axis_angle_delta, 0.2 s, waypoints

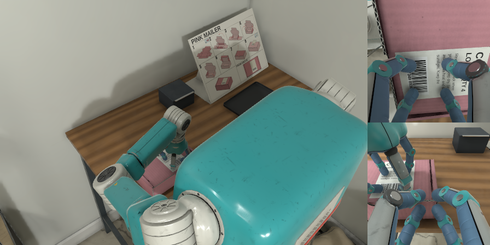R 312 -109 898, 95 -8 -31, -28 -68 -67, 16, tips 0 -15 123, 15 0 124, 0 15 123, -15 0 123. L 395 -46 876, 12 -1 -99, 74 66 8, 46, tips 0 31 124, 29 0 122, 0 -29 122, -32 0 124. Base. Camera -217 481 1841, 52 -49 -70, -69 -72 -1

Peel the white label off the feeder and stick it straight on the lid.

right position: 0.1 -1.3 1.0; rotation: 0.00 0.02 1.00 4.0; gripper: 4.8; thumb: 0.0 -1.7 0.0; index: 1.7 0.0 0.0; middle: 0.0 1.7 0.0; ring: -1.7 0.0 0.0
left position: 0.1 0.7 2.7; rotation: 0.59 0.72 0.36 0.4; gripper: 5.2; thumb: 0.0 0.4 -0.1; index: 0.6 0.0 0.3; middle: 0.0 -0.8 0.2; ring: -0.3 0.0 -0.2
base: 0.0 0.0 0.0
